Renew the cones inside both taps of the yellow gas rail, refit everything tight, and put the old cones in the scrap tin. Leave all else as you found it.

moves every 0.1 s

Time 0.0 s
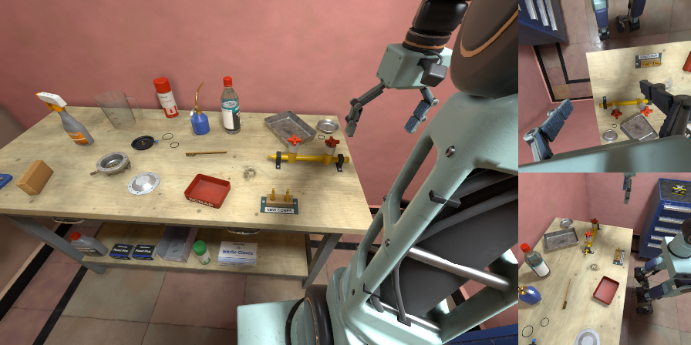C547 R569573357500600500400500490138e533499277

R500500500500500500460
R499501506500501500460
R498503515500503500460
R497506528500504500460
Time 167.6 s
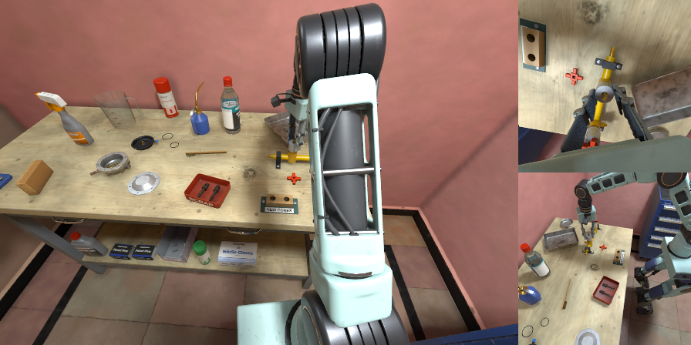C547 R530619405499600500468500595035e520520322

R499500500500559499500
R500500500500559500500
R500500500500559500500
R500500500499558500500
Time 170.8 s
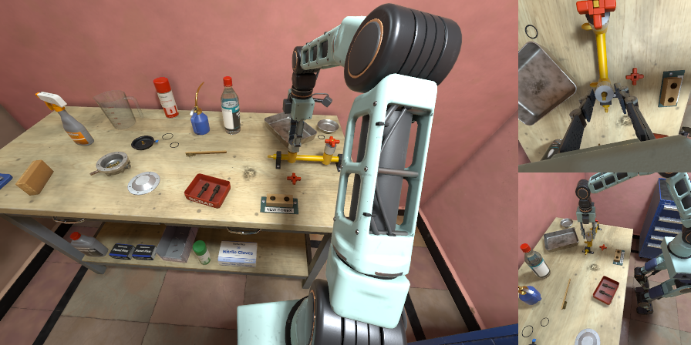C547 R530619405500600500524500403046e539520322

R500500501500441500500
R500501500500441500500
R501500499500445500460
R500500499500464500460
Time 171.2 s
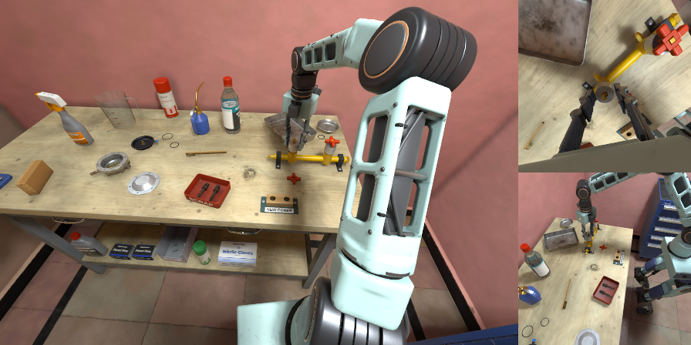C547 R530619405500600500588500452041e545522323

R500500500500486500460
R500500500500496501464
hold
hold
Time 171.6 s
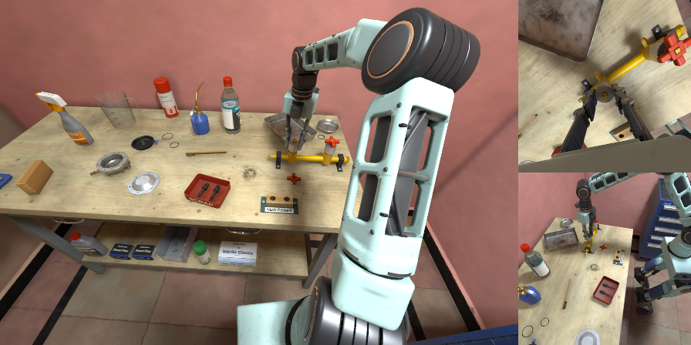C547 R530619405500600500591500458035e546522323

R500500500500501500500
hold
hold
R500500500500525500500
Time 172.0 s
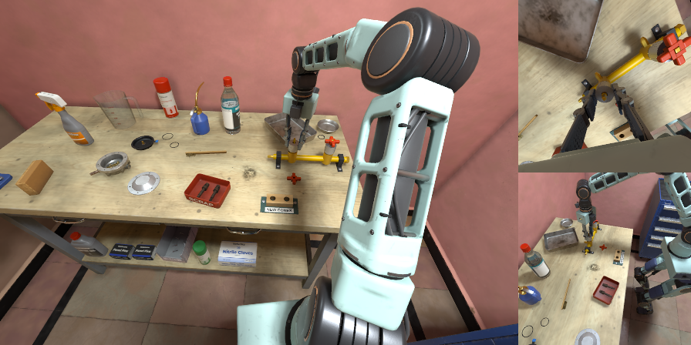C547 R530619405500600500589500453035e546522323

R500500500500550500500
R500501500500558500500
R500501500500558500500
R500501500500559500500
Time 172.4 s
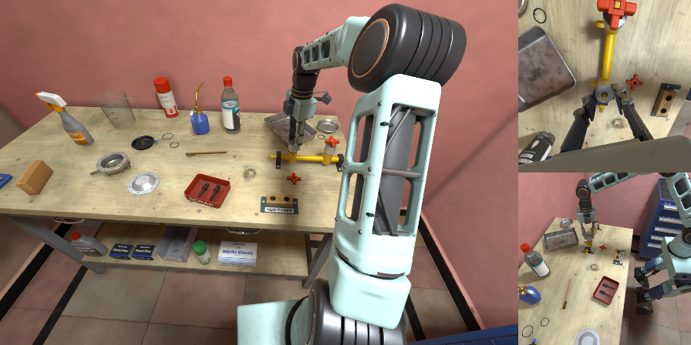C547 R530619405500600500532500405035e541521322

R500501500500560500500
R500501500499559499500
R500501500499559499500
R500500500500559500500
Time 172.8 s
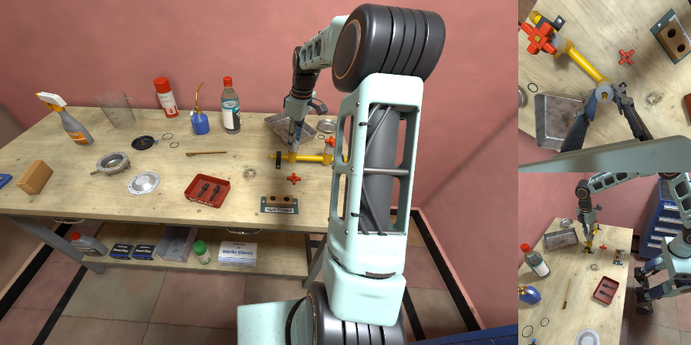C547 R530619405500600500436500423035e535520322

R500500500500559500500
R500500500499559500500
R500500500500559500500
R500500500500559500500
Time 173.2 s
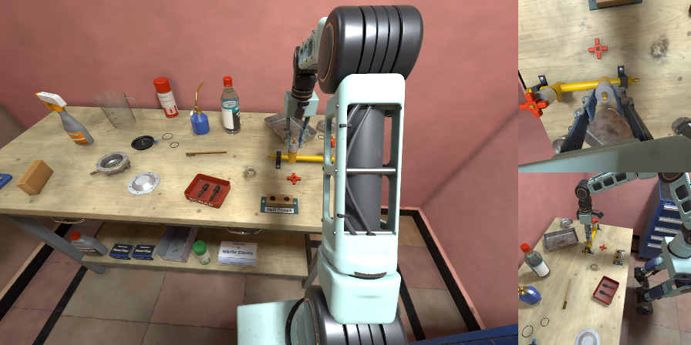C547 R530619405500600500400500502035e529519322

R500500500499558500500
R500500500500559500500
R500500500500559500500
R499500500500559500500
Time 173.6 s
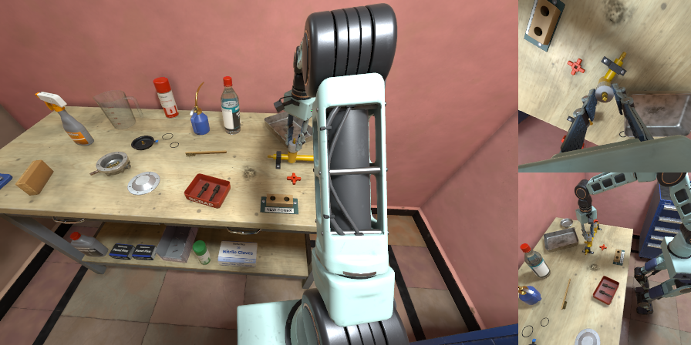C547 R530619405500600500439500579035e523520322

R499500500500558500500
R499500500500559500500
R499500500500560500500
R499500500499559500500
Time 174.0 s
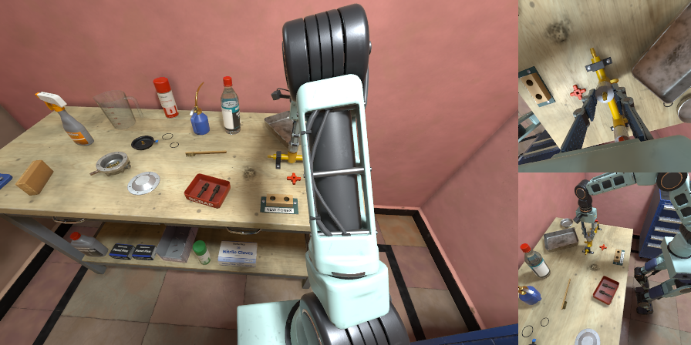C547 R530619405500600500524500597035e517521322

R499500500499558500500
R499500500499558500500
R499500500499555500510
R499500501499536500500
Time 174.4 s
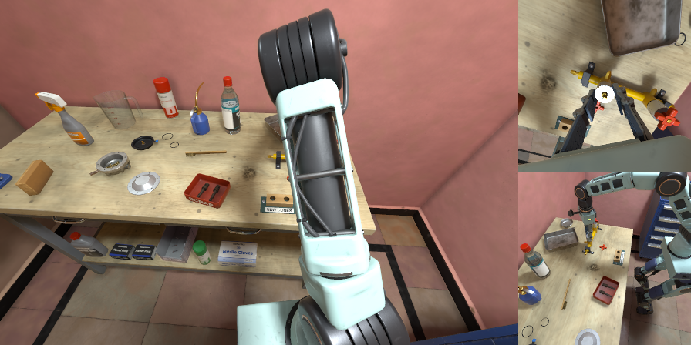C547 R529619405500600500588500548040e511523323

R500500500500515500500
R501501500500504500500
hold
hold
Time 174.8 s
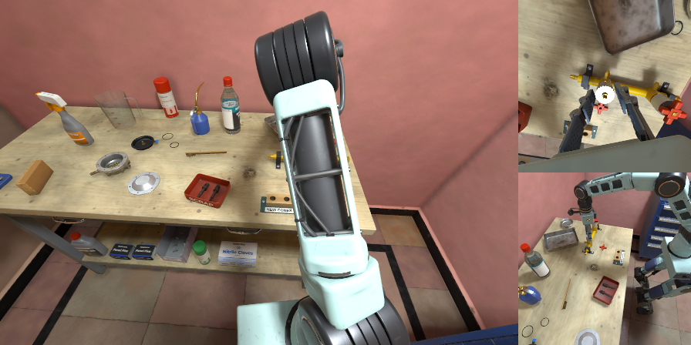C547 R529620405500600500591500542046e510523323

hold
hold
R500500500500479500500
R500500500500457500500
R501499500500449500500
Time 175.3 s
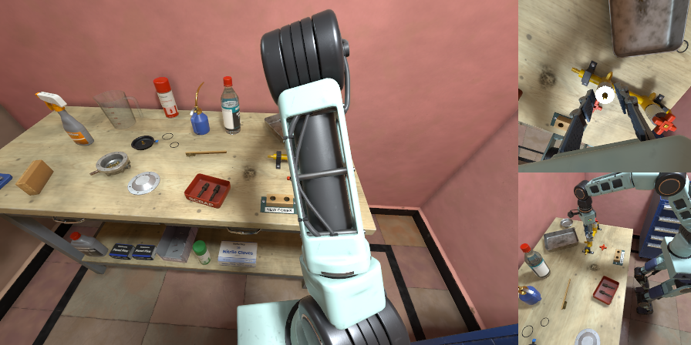C547 R529619405500600500573500568046e512523323

R501500500500450500500
R500500500500450500500
R500500500500450500500
R500500500500450500500
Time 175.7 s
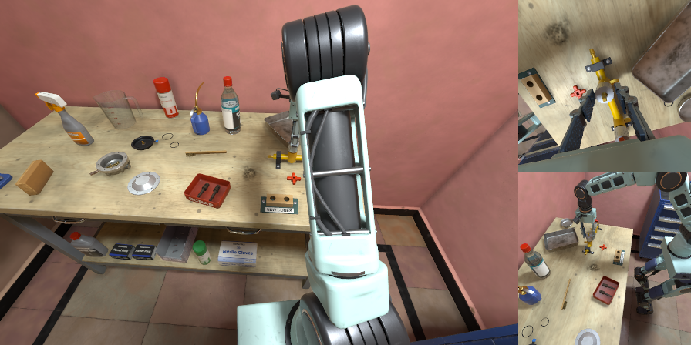C547 R530619405500600500505500600046e518521323

R500500500500450501500
R500500500500450501500
R500500500500450500500
R500500500500450500500
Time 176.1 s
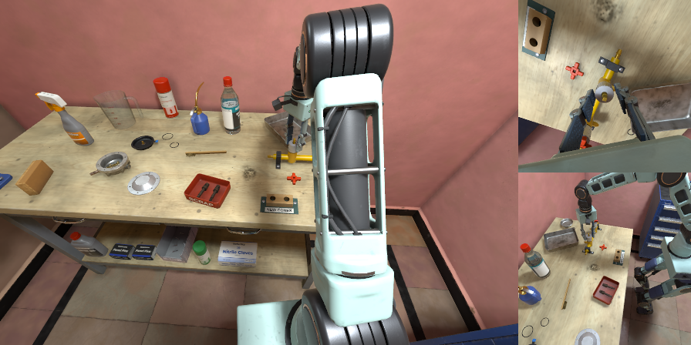C547 R530619405500600500434500575046e523520322

R500500500500453500460
R500499500500470500460
R499500499500487500460
R500500500500497500461
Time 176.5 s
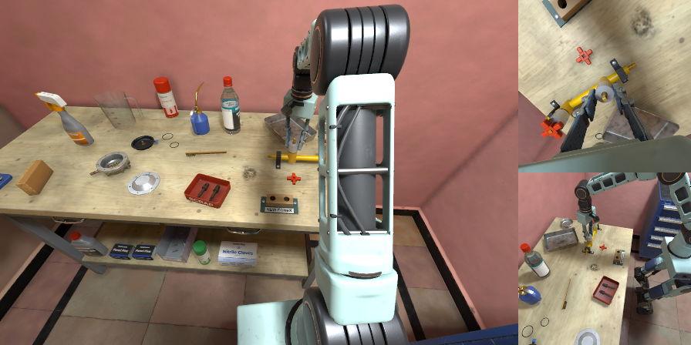C547 R530619405500600500407500537036e526520322

hold
hold
hold
hold
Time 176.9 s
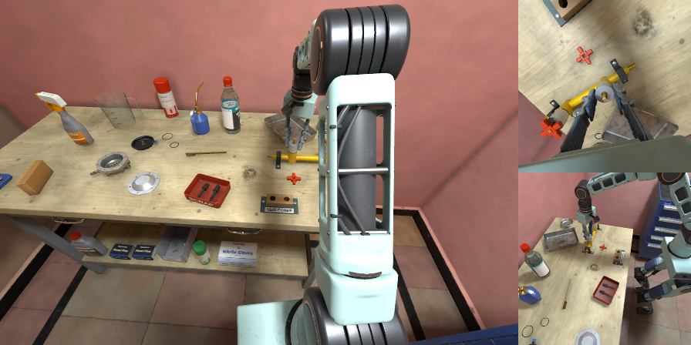C547 R530619405500600500407500537036e526520322

R500500500500520500500
R500500500500541500500
R500500500500549500500
R500500500500549500500
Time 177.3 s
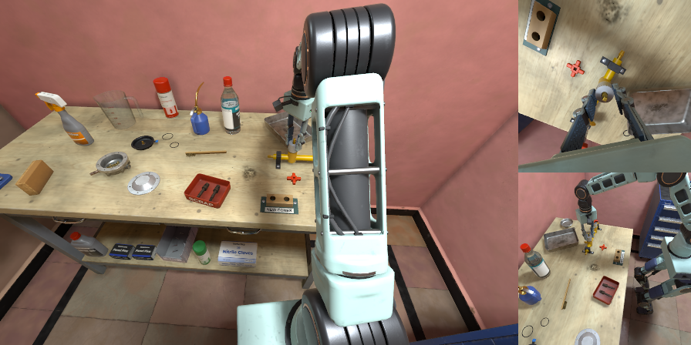C547 R530619405500600500443500582036e523520322

R499500500500549500500
R499500500500549500500
R500500500500549500500
R500500500500549500500
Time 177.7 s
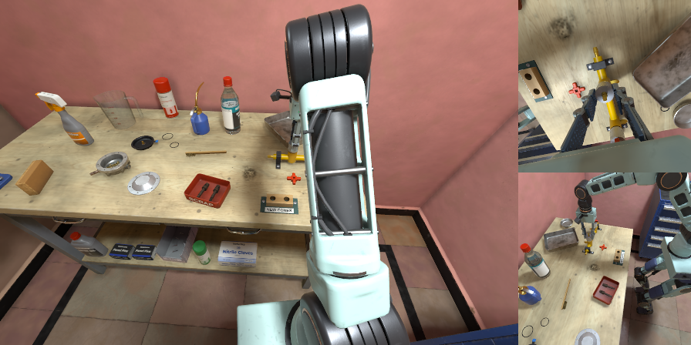C547 R530619405500600500514500599036e518521323

R500500500500550500500
R499500500500549500500
R500500500499543500500
R501500500499535500500
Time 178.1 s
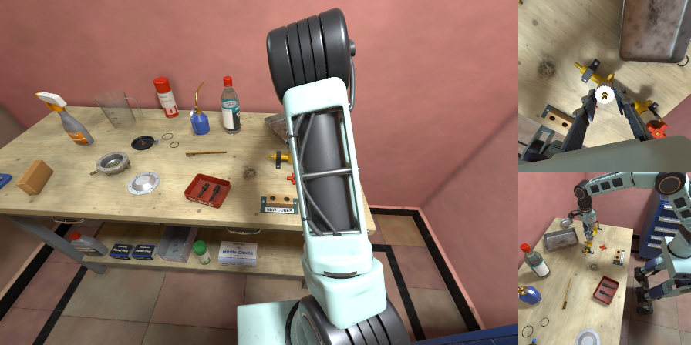C547 R530619405499600500572501569036e513522323

R500500500500520499500
hold
R500500500500503500500
hold
R500500500500503500513
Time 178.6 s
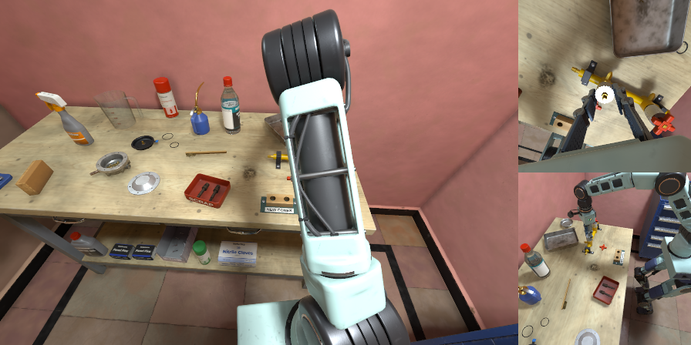C547 R530619405500600500579500562036e512523323

hold
R500500500500502500500
hold
R500499500500498500500
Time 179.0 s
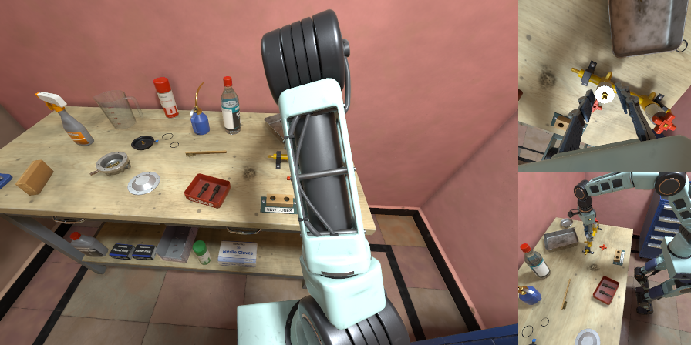C547 R530619405500600500580500561049e512523323

R500493500500487500500
R500484500500474500500
R501476499500462500500
R500472498500455500500
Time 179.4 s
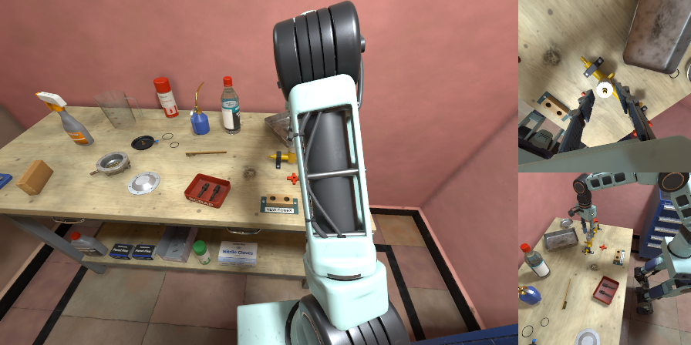C547 R530612405500600500545500589049e515520321

R500476494500453500500
R500484487500453500517
R500495475499453500500
R500504466499453500500
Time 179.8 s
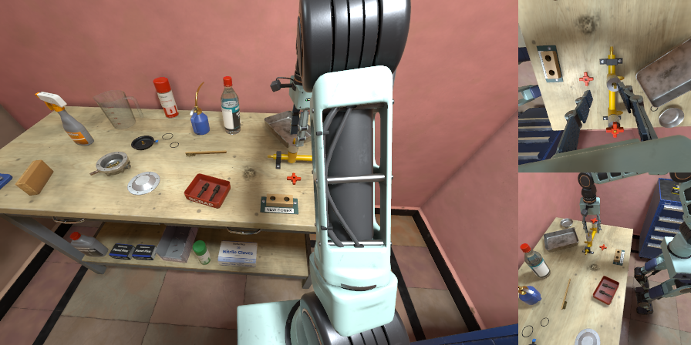C547 R530606397501600500475500597065e520514314

R499514463500453501500
R499523465500452501500
R500531474499452500500
R500536484499453500500
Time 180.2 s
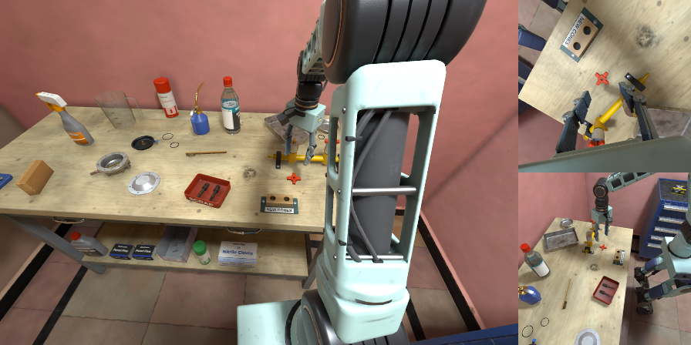C547 R529617384500600500417500556066e524508305

R500535492499453500500
R500531497500455500500
R500522500500472500500
R500515500500490500500
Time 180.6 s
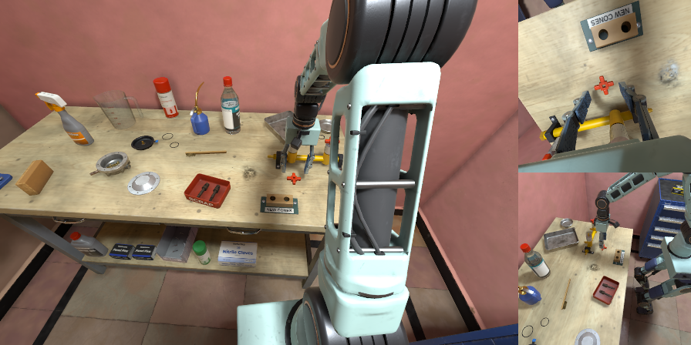C547 R529630382500600500400500507066e526510309

R500507500500498500500
R500502500
hold
hold
R501506500
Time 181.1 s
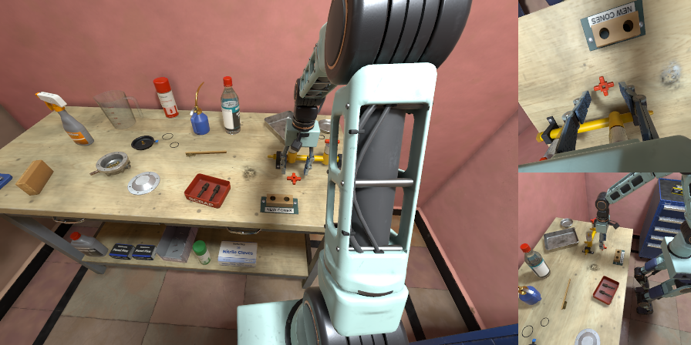C547 R529631383500600500400500506066e527511310

R501512499
R501516499
R501516500
R501513501
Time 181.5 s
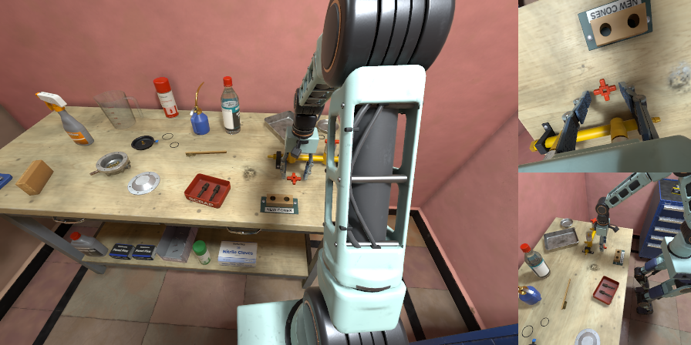C547 R530638382500600500400500506066e527513313

R500509500
R499504500
hold
hold
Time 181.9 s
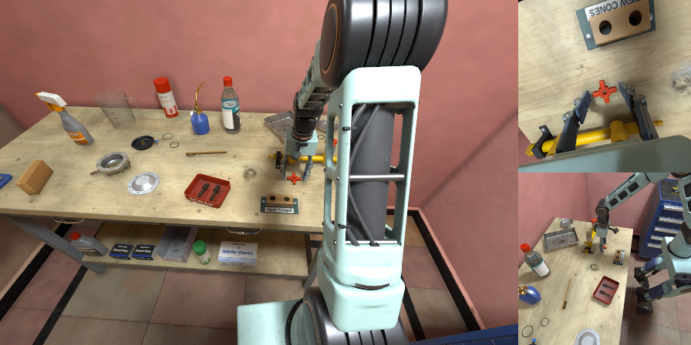C547 R530639382500600500400500506066e527514315

R500500500500500500460
R500500500500500500460
R500500500500500500460
R500500500500500500460
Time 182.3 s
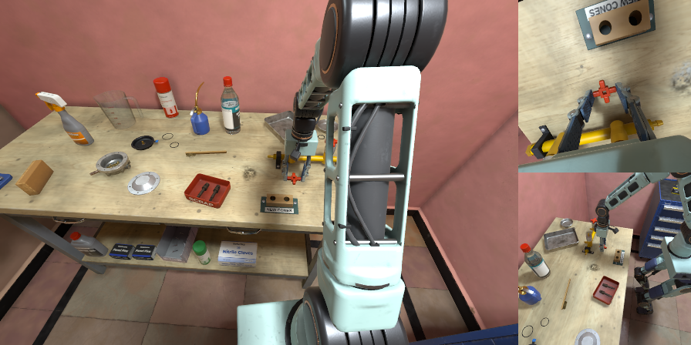C547 R530639382500600500400500506051e527514315

R500500500500500500490
R500500500500500500490
R500500500500500500490
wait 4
R500490500
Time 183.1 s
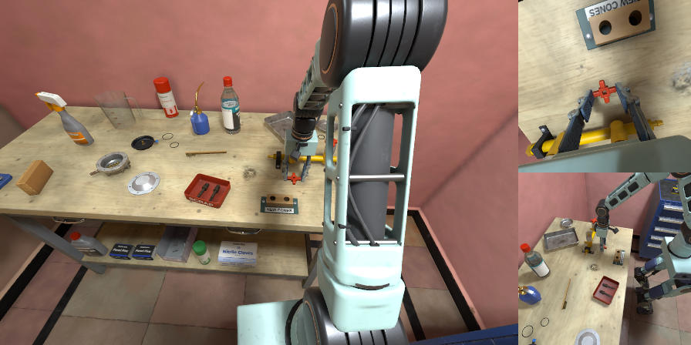C547 R530639382500600500400500506051e527514314

R500478500
R500463500
R500454502
R500449508
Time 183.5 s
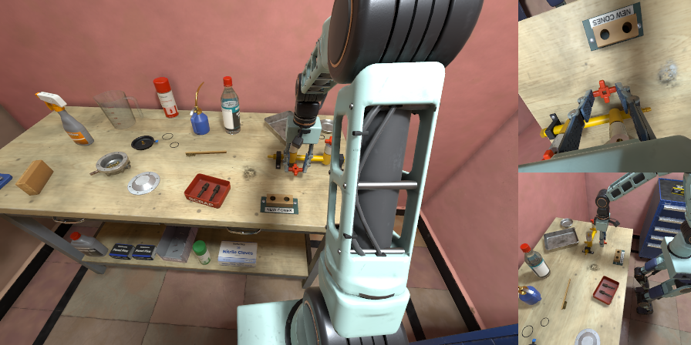C547 R530625383500600500400500506051e527509307

R500451517
R500460530
R500470540
R500484541
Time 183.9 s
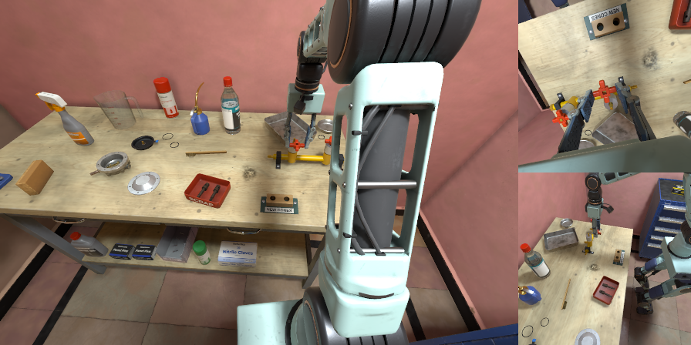C547 R530606394500600500400500506051e527511311

R500495536
R500504524
R500510511
R500508503
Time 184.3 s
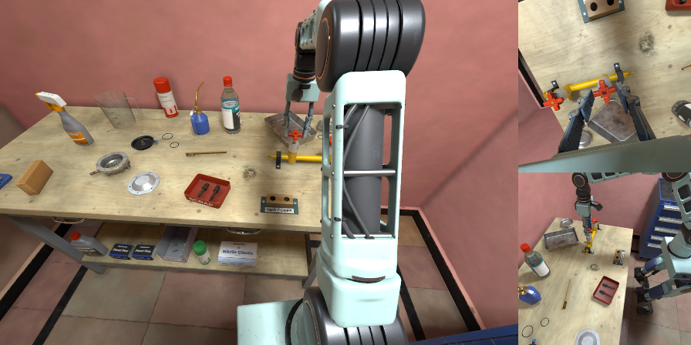C547 R530607405500600499400500506051e527517319

hold
hold
hold
R500503500
R500506500
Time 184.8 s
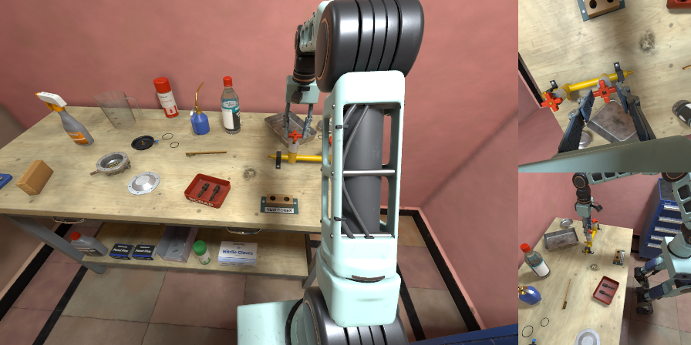C547 R530608405500600500400500506051e527518320

R500507500
R500507500
R500508500
R500510500
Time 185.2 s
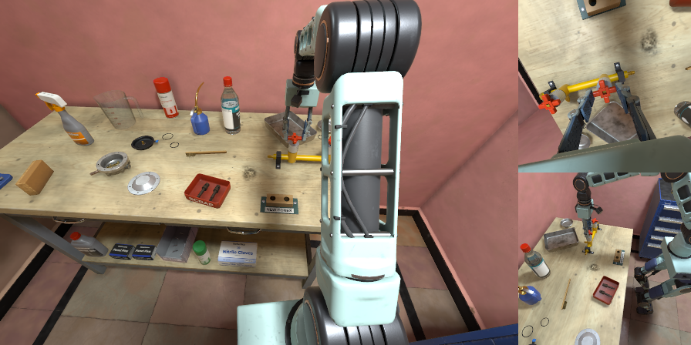C547 R530611405500600500400500506051e527518321

R500512500
R500513500
R500513500
R500516500
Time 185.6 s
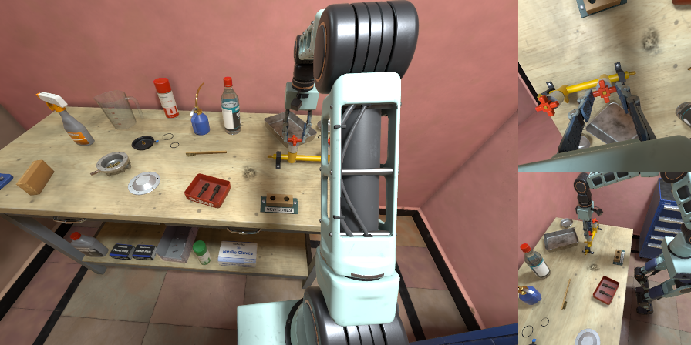C546 R530613406500600501400500506051e527519322

R500517500
hold
hold
R500511500
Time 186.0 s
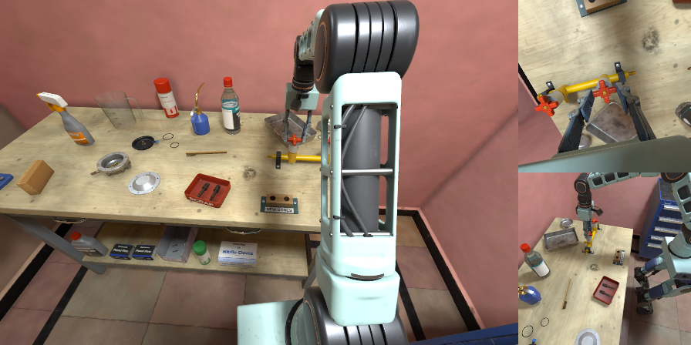C546 R530613406500600501400500506051e527518322

R500507500
R500504500
R500501500499500500515
R500500500
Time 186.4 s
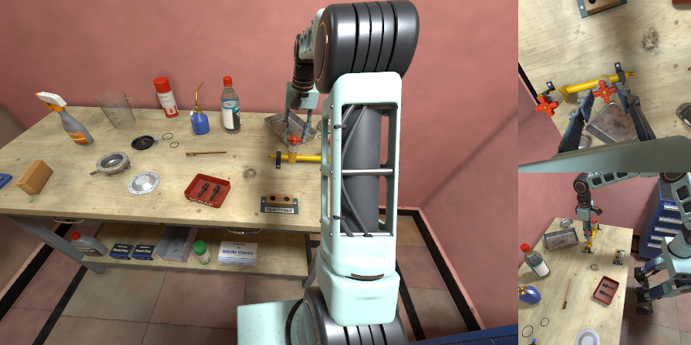C547 R530613405500600500400500506053e527519321

hold
hold
hold
hold
R500489500
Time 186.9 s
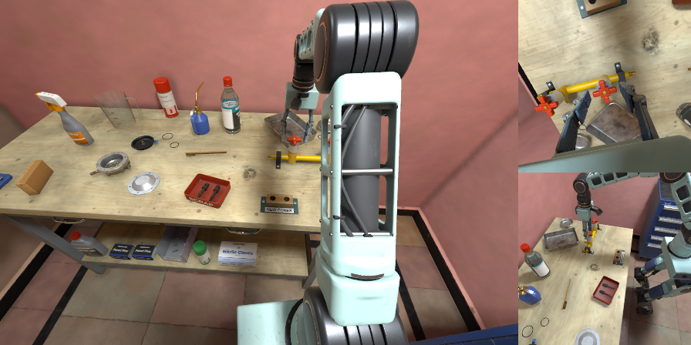C547 R530613405500600500400500506066e527519321

R500477499
R500464494
R499457487
R498459479
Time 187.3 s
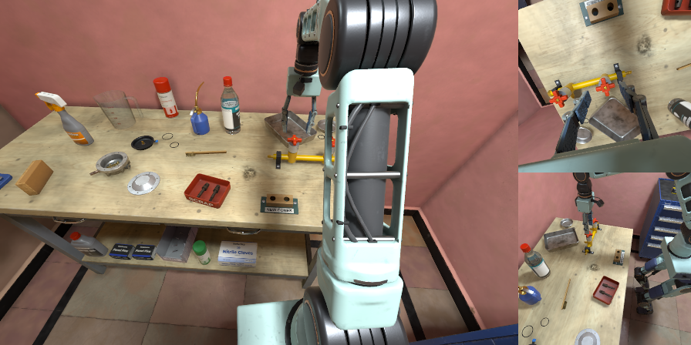C547 R529598402500600500400500507066e527515315

R498468474
R498479477
R499488485
R500495493
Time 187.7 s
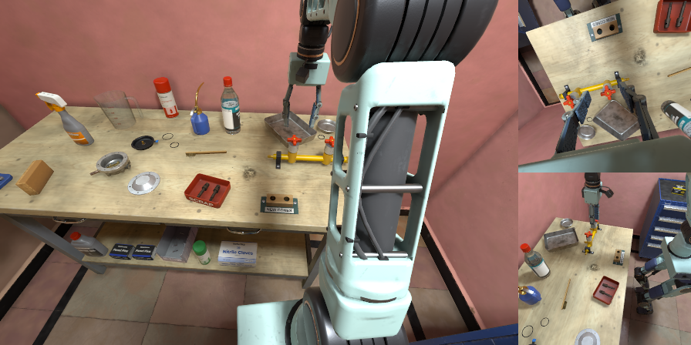C547 R529588393500600500400500506066e527508306

R500499498
hold
hold
hold
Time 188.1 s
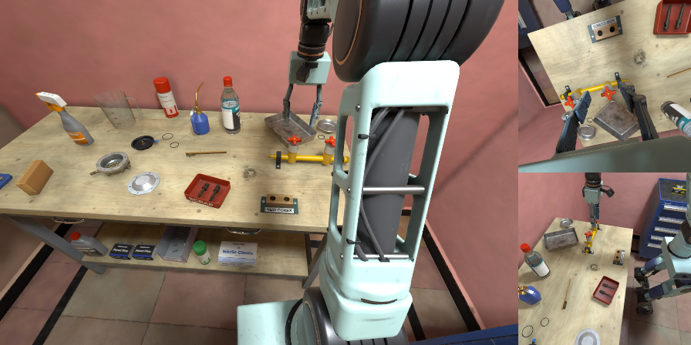C547 R529587393500600500400500506066e527508305

hold
hold
hold
hold
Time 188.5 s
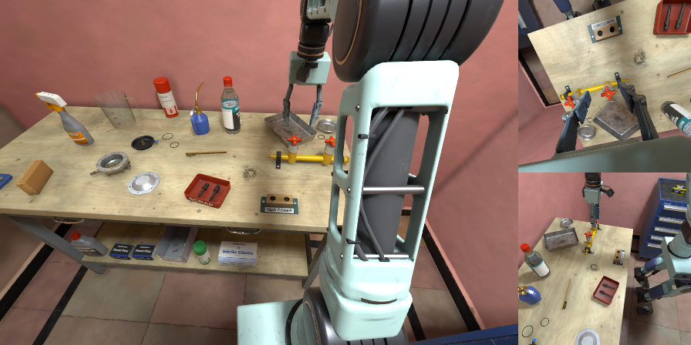C547 R529587393500600500400500506066e527508305

hold
hold
hold
hold
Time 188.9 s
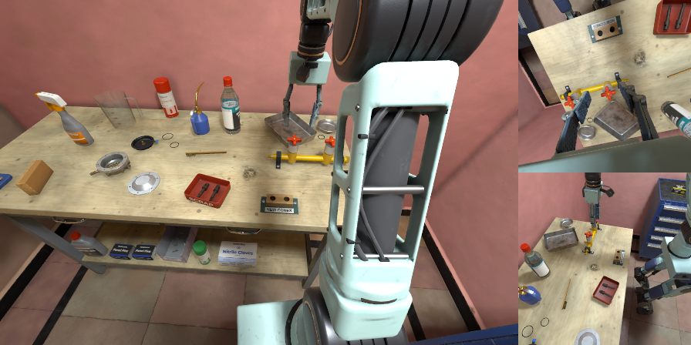C547 R529587393500600500400500506066e527508305

done
